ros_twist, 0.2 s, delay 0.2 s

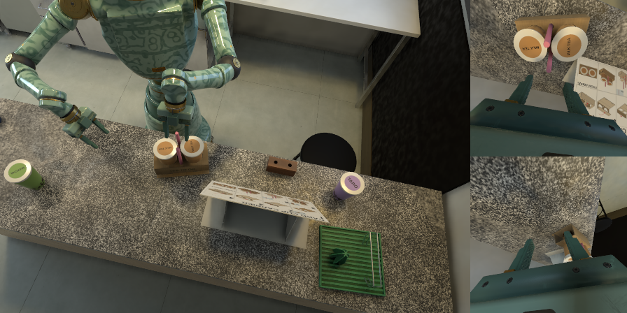R 485 -243 1017, 30 44 -85, -82 57 0, 61. L 576 52 1116, 34 -12 -93, 33 94 0, 60. Base. Camera 1121 109 2052, -42 13 -90, 19 98 5

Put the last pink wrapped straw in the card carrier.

right_twist: {linear: {x: 0.000, y: 0.000, z: 0.000}, angular: {x: 0.00, y: 0.00, z: 0.00}}
right_gripper: {position: 0.061}
left_twist: {linear: {x: 0.000, y: 0.000, z: 0.000}, angular: {x: 0.00, y: 0.00, z: 0.00}}
left_gripper: {position: 0.060}
cmd_vel: {linear: {x: 0.000, y: 0.000}, angular: {z: 0.00}}
